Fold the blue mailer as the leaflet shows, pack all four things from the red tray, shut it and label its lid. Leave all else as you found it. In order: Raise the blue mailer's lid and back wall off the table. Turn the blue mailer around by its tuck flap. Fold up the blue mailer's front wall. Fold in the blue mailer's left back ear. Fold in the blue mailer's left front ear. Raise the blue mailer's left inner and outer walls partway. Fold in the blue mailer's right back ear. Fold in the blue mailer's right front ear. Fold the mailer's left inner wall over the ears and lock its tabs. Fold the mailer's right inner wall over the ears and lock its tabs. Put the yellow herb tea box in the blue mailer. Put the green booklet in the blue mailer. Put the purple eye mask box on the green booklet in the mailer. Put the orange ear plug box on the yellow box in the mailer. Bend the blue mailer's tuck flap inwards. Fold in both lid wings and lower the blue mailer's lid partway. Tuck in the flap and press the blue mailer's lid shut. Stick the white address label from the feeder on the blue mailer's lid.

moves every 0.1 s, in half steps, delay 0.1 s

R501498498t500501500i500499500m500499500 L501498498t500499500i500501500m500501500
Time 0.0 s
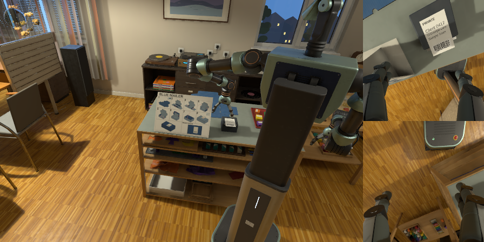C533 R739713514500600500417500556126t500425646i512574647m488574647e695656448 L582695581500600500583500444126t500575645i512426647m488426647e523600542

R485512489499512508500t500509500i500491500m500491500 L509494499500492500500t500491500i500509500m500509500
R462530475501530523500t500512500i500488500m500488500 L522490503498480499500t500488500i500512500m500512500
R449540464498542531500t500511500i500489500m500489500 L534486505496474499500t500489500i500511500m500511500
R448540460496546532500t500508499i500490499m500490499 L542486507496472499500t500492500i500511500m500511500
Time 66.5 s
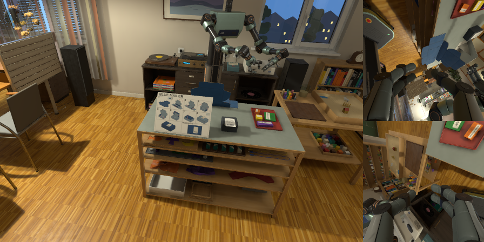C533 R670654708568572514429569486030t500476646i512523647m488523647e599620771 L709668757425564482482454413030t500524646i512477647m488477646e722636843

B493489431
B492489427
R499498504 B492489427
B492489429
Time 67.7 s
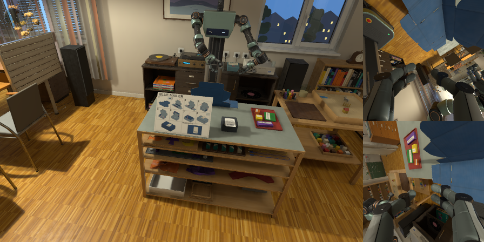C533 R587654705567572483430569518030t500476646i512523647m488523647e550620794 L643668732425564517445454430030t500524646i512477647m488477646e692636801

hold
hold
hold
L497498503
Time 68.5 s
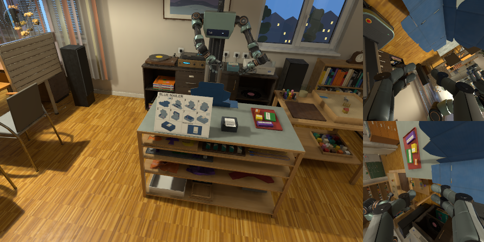C533 R588657705567572483430569518030t500476646i512523647m488523647e550622794 L644670732425564517446454430030t500524646i512477647m488477646e692638802

R497538503e497536497 L497538503e495540496
R497548503e497540497 L497548503e495544496
R497550503e497540497 L497550503e493544496
R499544504e499538497 L499542502e495542496
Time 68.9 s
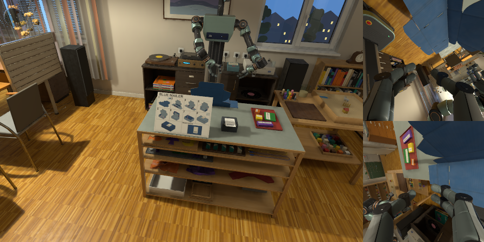C533 R588666704567572483430569518030t500476646i512523647m488523647e550630794 L644680732425564517445454430030t500524646i512477647m488477646e692646802

R499536504e499536497 L499536502e497540495
R499536504e499536497 L499538504e497540497
R499540504e497538497 L499540504e497542497
R499540504e497538497 L497540503e495542496
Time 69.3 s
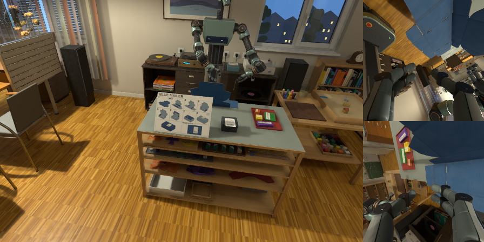C533 R588676705567572483430569518030t500476646i512523647m488523647e550639794 L644690732425564517446454430030t500524646i512477647m488477646e692655802

R497540503e497538497 L497538501e497542495
R497538503e497538497 L499538502e497540497
R499536504e499536497 L499536502e497540497
R499536504e499536497 L499536504e497540497
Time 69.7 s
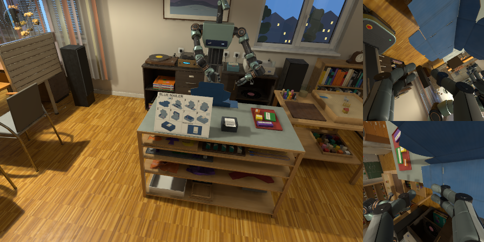C533 R588685705567572483430569518030t500476646i512523647m488523647e550648794 L644699732425564517446454430030t500524646i512477647m488477646e692664802

R499538502e499536496 L499538504e497540497
R499538502e497538495 L499538504e497542497
R499542504e499540497 L497542501e495544496
R499540504e499540497 L497542501e495542496
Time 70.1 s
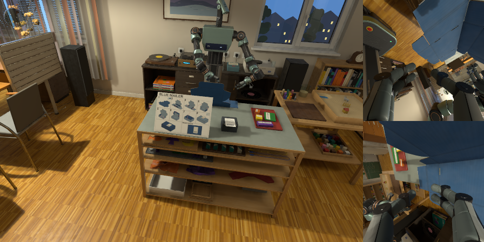C533 R588695705567572483430569518030t500476646i512523647m488523647e550659794 L644709732425564517445454430030t500524646i512477647m488477646e692675802

R497538503e499538497 L499538502e497540497
R497536503e497536497 L499536504e499540497
R499538504e499536497 L499538504e497540497
R499538502e499536497 L499538504e497540497
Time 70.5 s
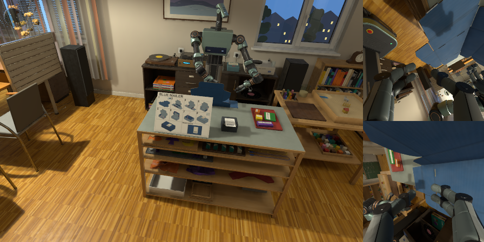C533 R588704705567572483430569518030t500476646i512523647m488523647e550668794 L644718732425564517445454430030t500524646i512477647m488477646e692684802

R499538502e499538497 L499538502e497542497
R499538502e499538497 L497538501e497542495
R499536504e499538497 L497536501e497542495
R499530504e499538497 L499528502e499540496
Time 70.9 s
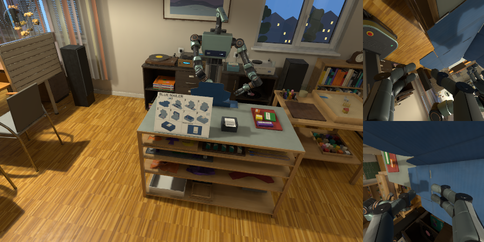C533 R588711704567572483430569518030t500476646i512523647m488523647e550675794 L644725732425564517446454430030t500524646i512477647m488477646e692691802

R499518504e499528496 L499518502e501530496
R499508502e499512496 L499508504e499516497
hold
hold
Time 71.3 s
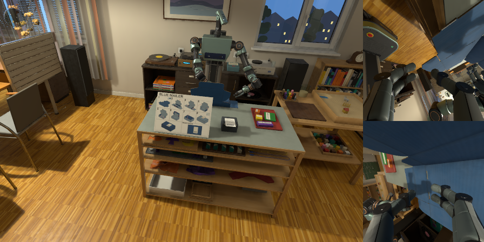C533 R588715704567572483430569518030t500476646i512523647m488523647e550682794 L644729732425564517445454430030t500524646i512477647m488477646e693697802

hold
hold
R499508504 L471514531484502497500
R501518504 L442524561466506495500
R500520506 L425522570456508494500
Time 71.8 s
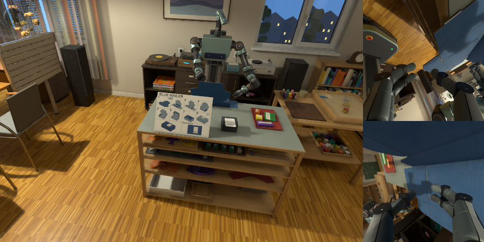C533 R588717704567572483430569518030t500476646i512523647m488523647e550682794 L640731736426566513444450434030t500524646i512477647m488477646e693699805

R500518506 L416516563452508493500
R501522504 L411514553454508493500
R501524503 L407514547453508495500
R503522505 L405512545453508495500
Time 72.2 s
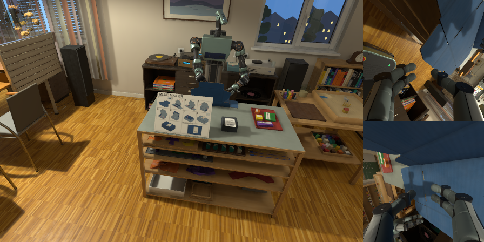C533 R589722705567572483430569518030t500476646i512523647m488523647e550682795 L622735748430571493437434459030t500524646i512477647m488477646e686708825

R503518505 L412510543456506494500
R501510504 L448504525474502496500
L482502511
R500500500500498500500
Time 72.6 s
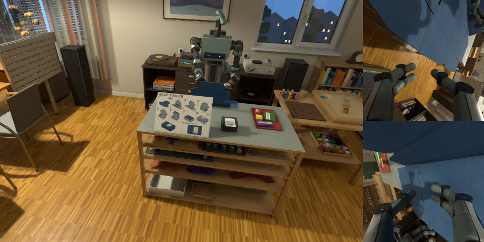C533 R589725706567572483430569518030t500476646i512523647m488523647e550683795 L607737754432569477434428479030t500524646i512477647m488477646e663713844

R502498501
hold
hold
hold
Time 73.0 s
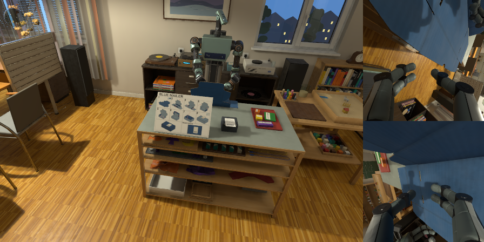C533 R589725705567572483430569517030t500476646i512523647m488523647e550682795 L608737754431569478434428478030t500524646i512477647m488477646e663713843

R499522502 L485498482
R499544502 L472498464
R497550501 L467496458
R497542501 L471490465
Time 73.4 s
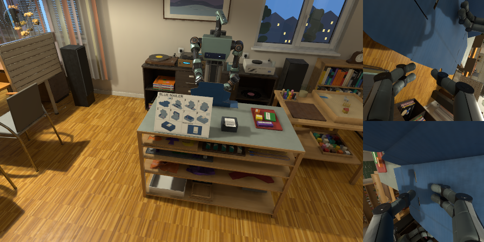C533 R589732705568572484430570517028t500476646i512521646m488521647e549682794 L603737748431569478434428478030t500524646i512477647m488477646e657713837

R499530504 L483476482
R503526503i500506501m500506501 L496466492
Ri500509502m500510502 L499458489
Ri500511502m500512502 L499454485i500503500
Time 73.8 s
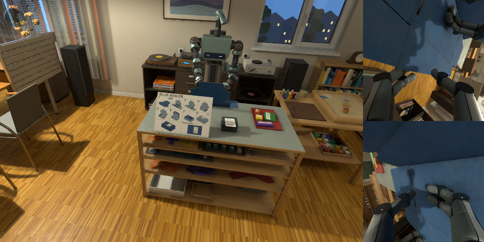C533 R588733705566573483429569517022t500476646i512515645m488515645e549681793 L601732746432569478434428478031t500524646i512474647m488477646e654713834

Ri500513503m500513503 L496448473i500505499
Ri500515503m500515503 L493450464i500508498
Ri500515503m500516503 L492456453i500511498
Ri500516503m500517503 L490466446i500512497
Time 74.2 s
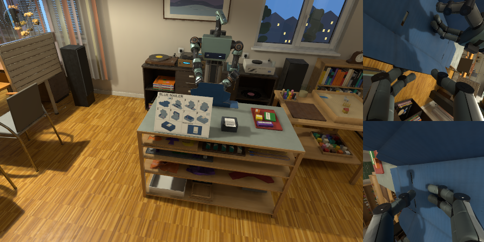C533 R589732705566573483429568517024t500476646i512517645m488516645e549680793 L600722740431569478434428478033t500524646i512470648m488477646e652713826

Ri500516503m500517503 L488480439i500513497
Ri500517503m500518503 L488494435i500513497
Rm500518503 L489506442
Ri500516503 L491514449i500512497
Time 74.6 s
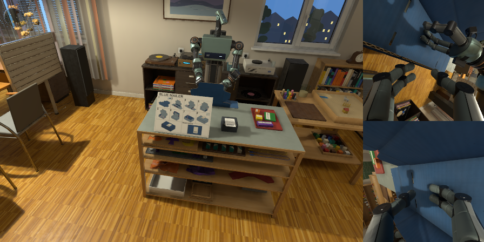C533 R589732705566573483429568517027t500476646i512520646m488520646e549680793 L598719728431569478434428478030t500524646i512476647m488477646e651710813

Ri500517502m500518502 L492520460
L495520469i500505499
Ri500517502m500519502 L497512482498500499500i500502500
Ri500517502 L499508491i500499501
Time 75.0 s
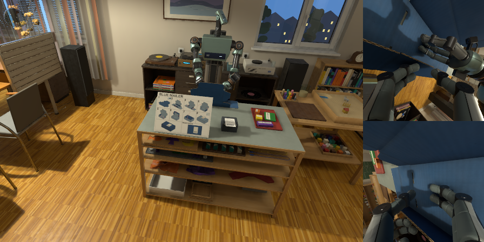C533 R589732704566573483429569517028t500476646i512521646m488521646e549680793 L597722721431569478434428478025t500524646i512485644m488477646e650707807

Ri500518503m500519503 Li500497501
Li500495501
Rm500520503 Li500494502
Ri500518502m500520502 Li500493502
Li500492503
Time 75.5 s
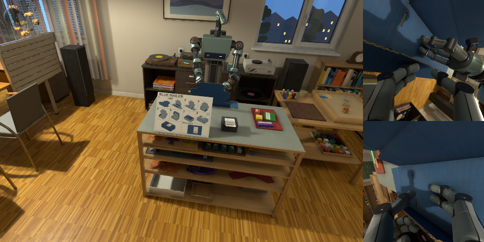C533 R590732704567573482429569517028t500476646i512522646m488521646e549680793 L597722720431569477434428479026t500524646i512484644m488477646e650707807

Rm500520502 Li500490503
Ri500518502m500521502 Li500489503
Ri500519502 Li500489503
Li500489503
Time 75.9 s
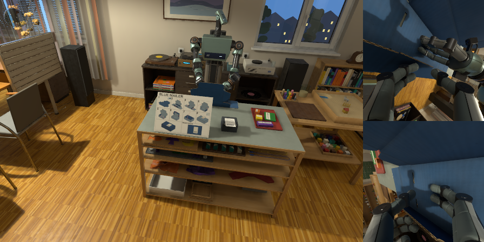C533 R590732704567572482429569517029t500476646i512522646m488521646e549680793 L597722720431569477434428479027t500524646i512481645m488477646e650707807

Li500489503
Ri500519503 Li500488502
Rm500521503 Li500488502
Li500488502
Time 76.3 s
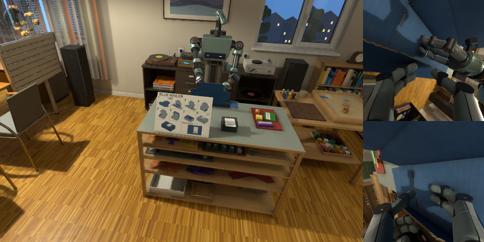C533 R590732704567572482430569517029t500476646i512522646m488522646e549680793 L597722720431569477434428479028t500524646i512480646m488477646e650707807

Rm500522503 Li500488502
hold
Rm500522502 Li500489503
Li500489503
L501506503
L505496518
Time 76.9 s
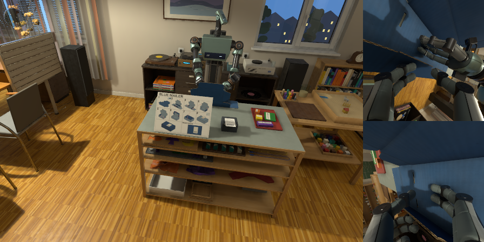C533 R590732704567572482430569516029t500476646i512523647m488522647e549680793 L596721720431569477434427479029t500524646i512477647m488477646e650708807

L508486534i500490502
Ri500519503 L508486547i500494501
L509490556i500497500
Rm500523503 L509498557i500501500
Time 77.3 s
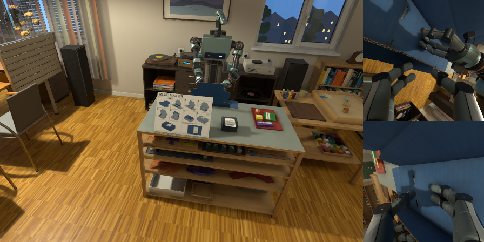C533 R590732704567572482430569517029t500476646i512523647m488522647e549680793 L598719727432569477434428479033t500524646i512469649m488477646e650709812

L509506556i500503499
Rm500523502 L509508551i500507498
L508506547i500507498
L506496546i500506499
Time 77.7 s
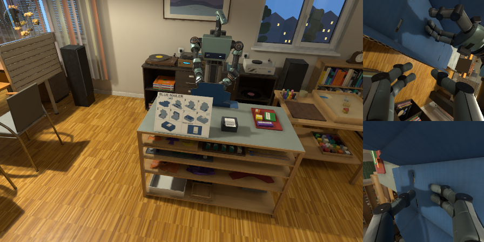C533 R590731704567572482430569517030t500476646i512523647m488522647e549680793 L600719741432569477434428479032t500524646i512472647m488477646e652713826

L505488544
Rm500523502 L504490527
hold
Ri500519503
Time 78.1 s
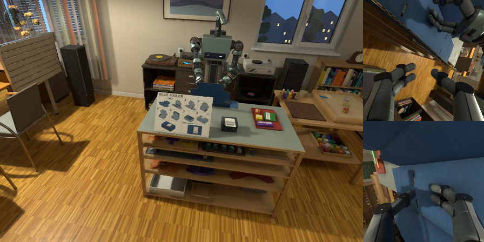C533 R590731704567572482430569517030t500476646i512523647m488522647e549680793 L601717748431569477434428479030t500524646i512477647m488477646e651713831

Rm500524502
L499500497
hold
L499502496
L498504493
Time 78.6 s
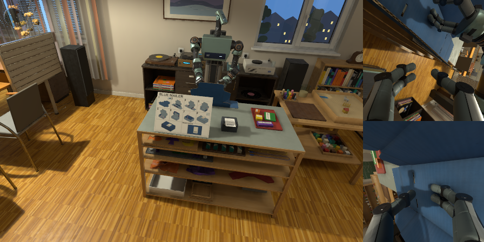C533 R590731704567572482430569517030t500476646i512523647m488522647e549680793 L602717748431569477434428479029t500524646i512477647m488477646e652713830

L498502493
hold
Ri500520503
hold
R495528509t500496500i500524502m500529501 L502498494498502499500t500504500i500496500m500496500
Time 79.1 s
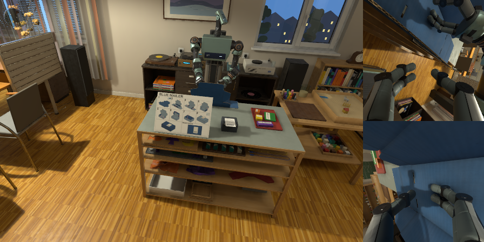C533 R590731704567572482430569517030t500476646i512523647m488522647e549680793 L602717747431569477434428479029t500524646i512477647m488477646e652713830

R495512509t500493500i500528501m500533500 L520488477489508496500t500510500i500490500m500490500
R495492509i500529501m500534500 L540476454477514494500
R493480508i500527500m500531499 L550474438471518493500
R493476508498496499500i500520499 L552478431471518493500
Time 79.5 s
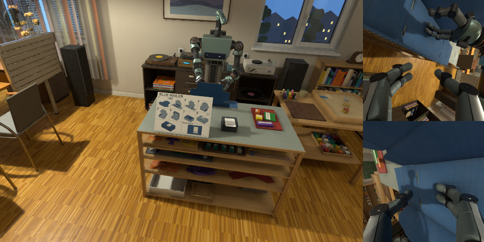C533 R590729705567572483430569517050t500470646i512537648m488537647e550681794 L608714740432569475431428492046t500532646i512469647m488469647e660713825

R488484511482480505500i500512499m500515499 L553484422473518493500
R484494512466462508500i500502499m500505500 L550492417474516496500
R482500511458452512500i500484500m500498501 L547498414474516496500
R482504511456450511500i500480500m500494501 L544504411475516494500
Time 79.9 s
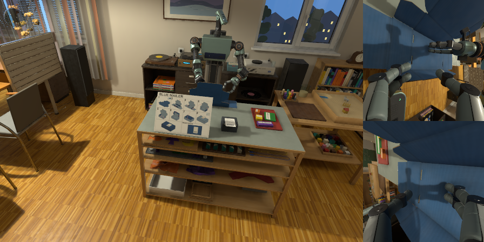C533 R587726706567572484426567492064t500469646i512550647m488550647e549683795 L619712722431566470428432516049t500534646i512467647m488467647e677707811

R482504511456450511500i500482500m500491501 L540508408473514493500
R482502511456450513500m500490500 L535512406473514493500
R482500509456450513500m500488500 L525518409473516493500
R482502511456450511500m500489499 L515522410471518493500
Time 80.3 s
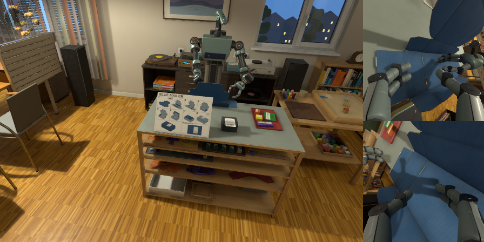C533 R584727708566573485432550446050t500469646i512531647m488540648e548685796 L627714702430563466429440537049t500534646i512467647m488467647e680701799

R482502511458450512500m500492499 L499526418471518493500
R482502511456450511500m500495499 L485528424469518492500
R482502511456450511500 L465530438469518492500
R484502512456450511500 L450532454469518492500
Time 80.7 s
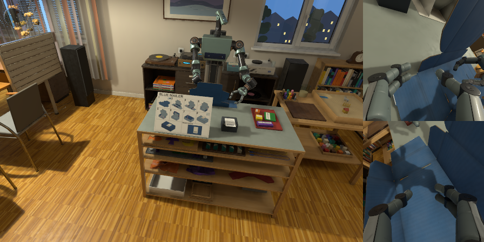C533 R580728709566574486456522413045t500469646i512530647m488531647e546686797 L627720684428559463433454558049t500534646i512467647m488467647e674694786

R484500512456450513500 L428532476469516492500
R484502510460454512500 L415530496473514493500
R489500507477472507500 L441518506484510497500
L480504504494504498500
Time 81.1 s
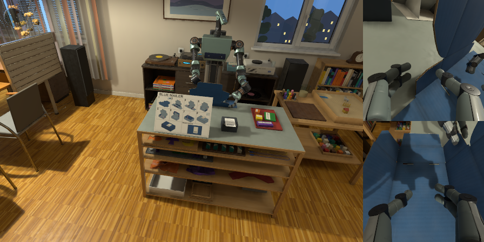C533 R576729711564575486489491401044t500469646i512530647m488530647e545688799 L611727679426554461439471574049t500534646i512467647m488467647e661692782

hold
R501498503500500500500
hold
L499498504
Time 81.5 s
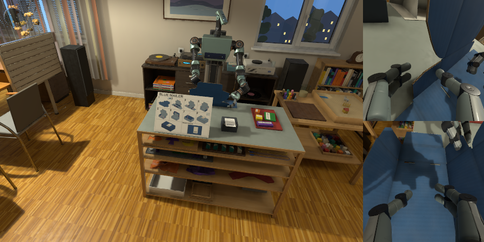C533 R577729711564576486490490401044t500469646i512530647m488530647e545688799 L611727679426554460439471574049t500534646i512467647m488467647e661692782

L498496506
L499496508
hold
hold
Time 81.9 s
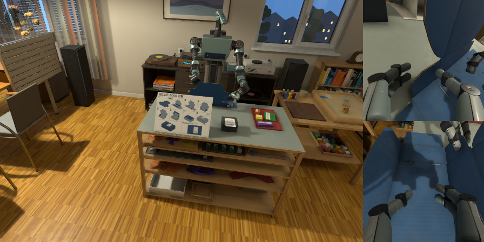C533 R576729711564576486490490401044t500469646i512530647m488530647e545688799 L611727680426555461439471574049t500534646i512467647m488467647e661693782

hold
R491516503498500499500 L492494506
R486534504498498499500 L487492513500498500500
R488542505 L494484532504498501500
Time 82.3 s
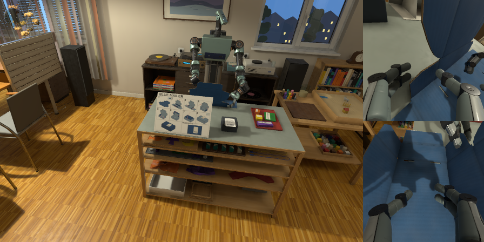C533 R575731711564575486490490401044t500469646i512530647m488530647e545688799 L610726680426554460439471574049t500534646i512467647m488467647e661693783

R495534503 L505474550509498505500
R498530506 L504472558516500507500
L493476554525500508500
L476480549529500507500
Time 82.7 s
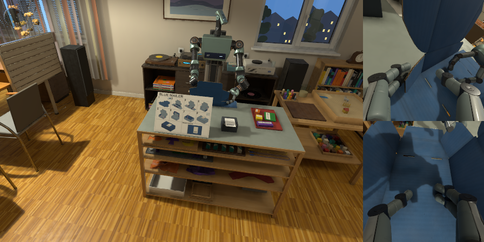C533 R575734711565574485490489401044t500469645i512530647m488531646e543687799 L610721691425555464439463570050t500534646i512467647m488466647e663698789

L460486544529500507500m500502500
Rm500500502 L453502548529500507500
Rt500501501 L450518549530500505500m500503500
L446520529528500505500m500503500
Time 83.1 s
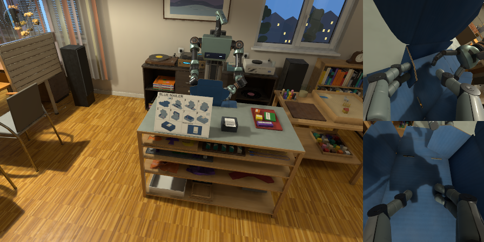C533 R575734711565574485490489401045t500468645i512530647m488530646e543687798 L601721703422558477442443558050t500534646i512466647m488466647e659701793

L445512501526500504500m500501500
L451508484518500502500
L458510480513500500500i500502500
R498530506 L477506486506500500500
